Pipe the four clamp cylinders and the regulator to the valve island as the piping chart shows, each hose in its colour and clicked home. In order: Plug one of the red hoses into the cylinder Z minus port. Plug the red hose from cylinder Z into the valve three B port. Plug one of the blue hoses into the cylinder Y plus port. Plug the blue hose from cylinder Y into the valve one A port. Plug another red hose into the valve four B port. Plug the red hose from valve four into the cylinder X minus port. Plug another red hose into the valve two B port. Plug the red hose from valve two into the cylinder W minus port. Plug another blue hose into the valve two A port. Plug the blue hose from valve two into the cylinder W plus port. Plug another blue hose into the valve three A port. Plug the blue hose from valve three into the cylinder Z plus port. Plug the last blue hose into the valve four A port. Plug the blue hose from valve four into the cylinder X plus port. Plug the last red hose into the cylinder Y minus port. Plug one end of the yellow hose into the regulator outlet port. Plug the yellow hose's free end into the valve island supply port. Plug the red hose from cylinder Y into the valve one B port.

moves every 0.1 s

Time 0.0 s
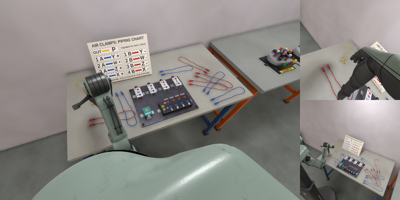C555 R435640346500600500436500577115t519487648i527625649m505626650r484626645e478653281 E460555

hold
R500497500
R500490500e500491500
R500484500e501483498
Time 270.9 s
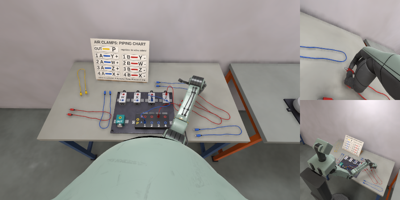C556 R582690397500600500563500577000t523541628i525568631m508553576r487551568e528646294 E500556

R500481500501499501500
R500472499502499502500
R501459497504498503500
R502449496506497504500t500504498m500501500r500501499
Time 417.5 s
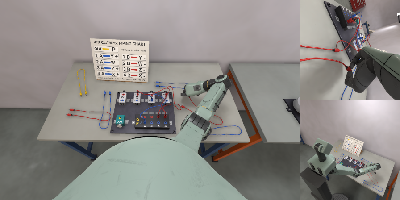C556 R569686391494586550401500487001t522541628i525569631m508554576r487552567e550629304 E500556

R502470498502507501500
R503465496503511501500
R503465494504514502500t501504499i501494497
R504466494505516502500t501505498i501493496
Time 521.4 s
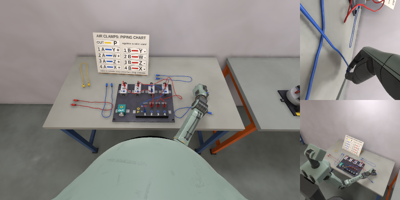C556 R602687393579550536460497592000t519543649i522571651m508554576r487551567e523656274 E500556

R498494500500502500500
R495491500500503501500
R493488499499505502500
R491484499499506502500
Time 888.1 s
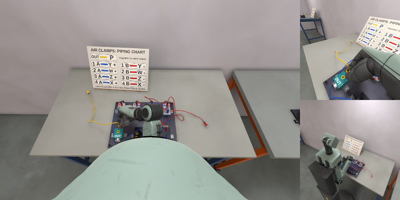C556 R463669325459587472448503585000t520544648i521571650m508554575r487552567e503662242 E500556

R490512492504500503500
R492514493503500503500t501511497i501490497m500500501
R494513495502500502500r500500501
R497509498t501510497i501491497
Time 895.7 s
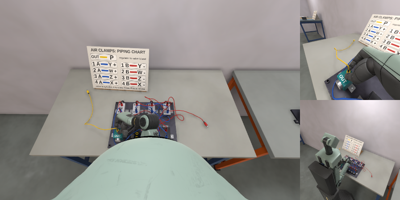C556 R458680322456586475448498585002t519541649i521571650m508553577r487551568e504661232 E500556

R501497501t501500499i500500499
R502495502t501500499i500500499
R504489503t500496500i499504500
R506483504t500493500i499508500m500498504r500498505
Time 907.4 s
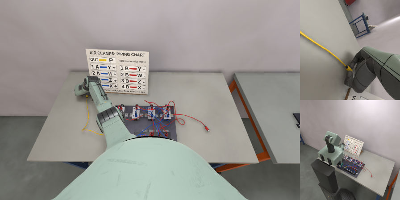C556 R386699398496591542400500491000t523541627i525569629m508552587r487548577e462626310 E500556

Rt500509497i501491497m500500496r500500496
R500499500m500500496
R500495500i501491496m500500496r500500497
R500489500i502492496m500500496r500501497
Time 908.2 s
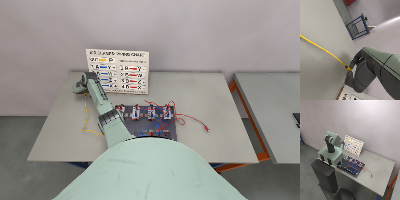C556 R386691398496591542400500491000t523542628i525569631m508552577r487550569e463628309 E500556

Rm500501498r500501498
hold
hold
hold
R500497497500501500500
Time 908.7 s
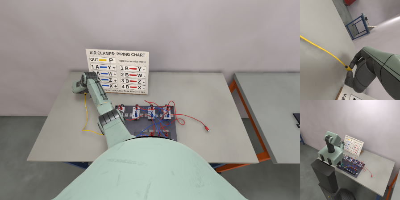C556 R386691398496591542400500491000t523541628i525569631m508553576r487551568e463628309 E500556

R499494494500502500500t500504499i500495497m500501500r500501499
R497490489500503500500
R495486484500504500500
R494482479500505500500i501494497
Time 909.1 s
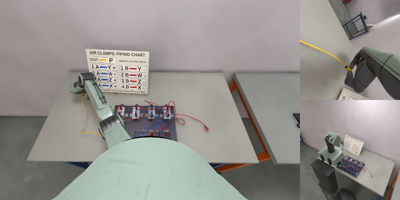C556 R385687393498591542400500495001t523541628i524569631m508554576r487552567e464633304 E500556

R493479475499506500500t500506498
R493479473499507500500t501507498i502492496
R493481472499508500500t501508497
R493484470499510500500t501509497i502490495
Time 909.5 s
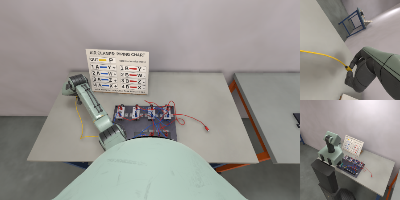C556 R382677382502591541400499506000t523542628i525569631m508554576r487552567e464640294 E500556

R492487468499511499500t501509496i502489494
R492491466500512499500
R493493465500514500500
R494495465500514500500
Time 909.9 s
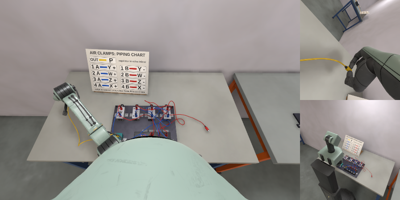C556 R380673367510591540403499525000t523542628i526569631m508554576r487552567e463645284 E500556

R494497467500514499500
R498502470500514499500
R504506475500513499500
R510513481500511500500
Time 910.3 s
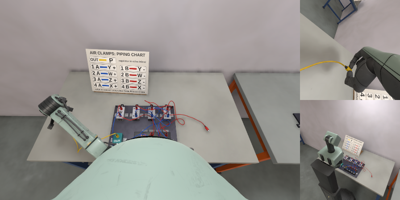C556 R380673353518591537411500545000t523542628i526569631m508554576r487552567e463649274 E500556

R515518487500511500500
R520523492499510499500
R522524497500509499500
R524523502500507500500t501507497i500491494
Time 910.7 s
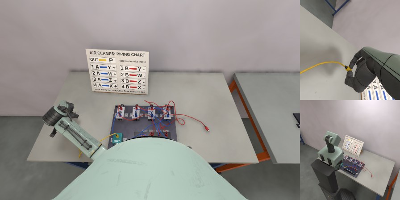C556 R388683349524591534419500558000t523542628i526569631m508554576r487552567e469653269 E500556

R525521507500505500500t501504499i500493496
R525518513t501503499i500494496
R524517515500501499500
R521516515i501495497
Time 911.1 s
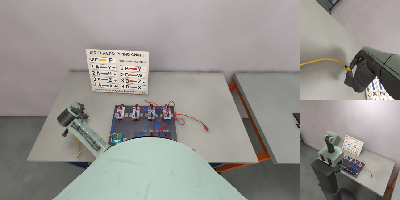C556 R399691354526591532422500562001t523541629i524568631m508554576r487552567e475656267 E500556

R516515514t500505498i501494496
R512512509
R508510505t500504499i501495497
R504507503
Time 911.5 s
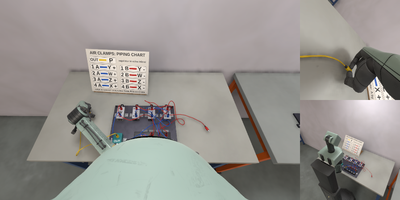C556 R405697358526591532422501562001t523541629i524568631m508554576r487552567e478656267 E500556

R501504501
hold
hold
R500500500
R500500500500500501500
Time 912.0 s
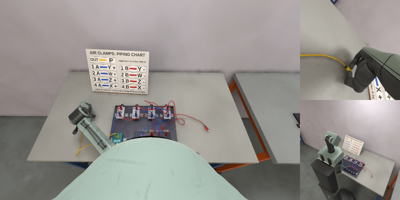C556 R405698359526591532422500562001t523541629i524568631m508554576r487552567e479657267 E500556

hold
Rt500503499i501496498
Rt500501499i500499499
Rt500499500i500501500
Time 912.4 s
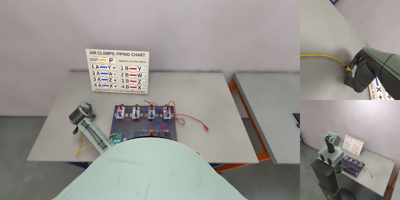C556 R405698359525591532422500562001t523541629i524568631m508554576r487552567e479657267 E500556

hold
Rt500499500i500501500
Rt500498500i500501500
Rt500497500i499503500
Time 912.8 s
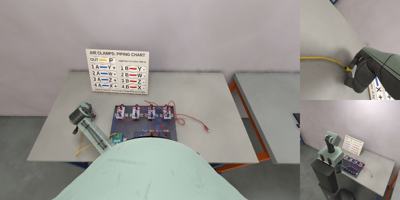C556 R405698359525591532422500562003t523539629i524570631m508554576r487552567e479657267 E500556

Rt500494500i499508500m500499504r500499504
Rt500494500i499509500m500499507r500497507
Rt499496500m500500507r500497508
Rt499499500m500500507r500498508
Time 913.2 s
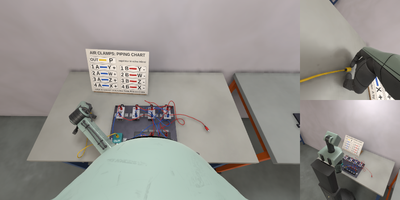C556 R405698359525591532422500562012t523534629i523578631m508553581r487550572e479657267 E500556

Rm500500507
Rr500500504
hold
Rm500500501
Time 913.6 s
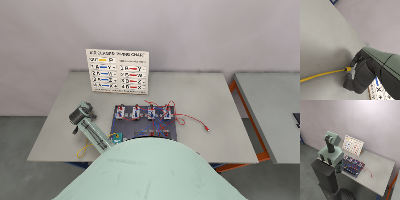C556 R405698359525591532422500562014t522533629i523579631m508553589r487548579e479657267 E500556

hold
R500498500
R500495500
R501490501
R502482503
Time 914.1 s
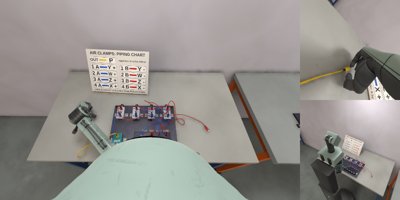C556 R405696359525591532422500562013t522533629i523579631m508553589r487548579e479657267 E500556

R504476505
R506475507
R507477508
R506482507
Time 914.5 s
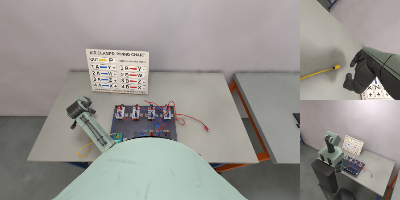C556 R407685362525591532422499562013t522533629i523579631m508553589r487548579e478656270 E500556

R504488505
hold
R500499501
hold
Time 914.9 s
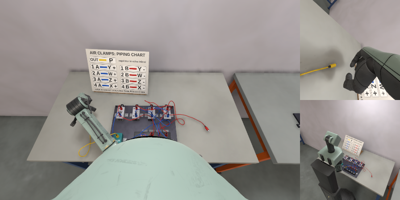C556 R408682363525591532422500562013t522533629i523579631m508553589r487548579e477655271 E500556

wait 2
Rt500499501i499501502
Rt501492510i498510512
Rt500477519i496527519
Rt499464518i497537515
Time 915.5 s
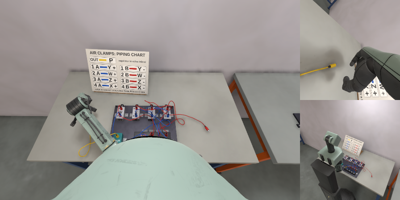C556 R408682363525591532422500562038t523519644i520599648m508553589r487548579e477655271 E500556

Rt498464509i499532505
Rt498476500
Rt498488498i501507499
hold
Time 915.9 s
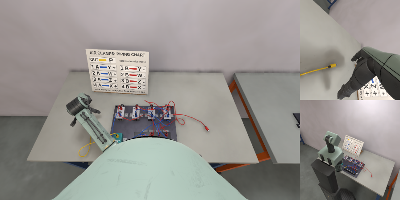C556 R408682363525591532422500562082t520488648i520625649m508553589r487548579e477655271 E500556

hold
hold
B495500500
B484500500
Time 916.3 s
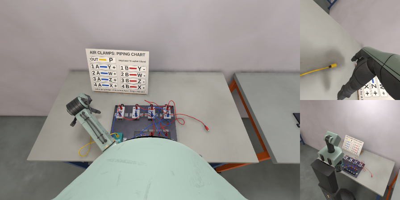C556 R408683362525591532422500562082t520487647i520623649m508553589r487548579e477655271 E500556

B471500500
R500497496 B461500500
B453500500
B450500500
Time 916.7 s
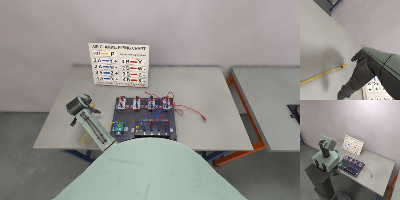C556 R408682363525591532422500562082t520487647i520623649m508553589r487548579e477655274 E500556

B451500500
B456500500
B465500500
B477500501
